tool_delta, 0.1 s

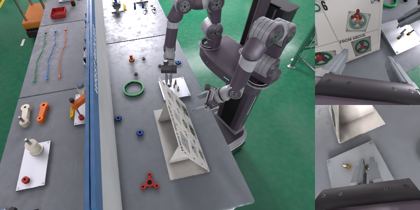R 28 919 903, -5 72 -69, -100 -1 6, 13. L 178 862 704, -66 71 25, 35 -1 94, 94. Base. Camera 974, -3 77 63, 100 4 0

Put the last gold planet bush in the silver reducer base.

R497500505500500500487 L500500500 B500500500
